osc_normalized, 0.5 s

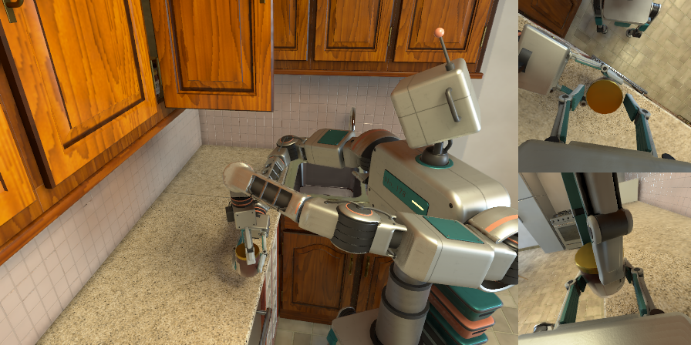R 589 -82 142, 39 85 -34, 91 -41 1, 69. L 583 -89 199, -7 -2 -100, 9 100 -2, 87. Camera 762 766 932, -22 -85 -47, -97 26 -2

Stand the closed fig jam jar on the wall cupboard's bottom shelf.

[0.000, 0.000, 0.000, 0.000, 0.000, 0.000, 0.15, 0.002, 0.000, 0.010, 0.000, 0.000, 0.000, -0.33]
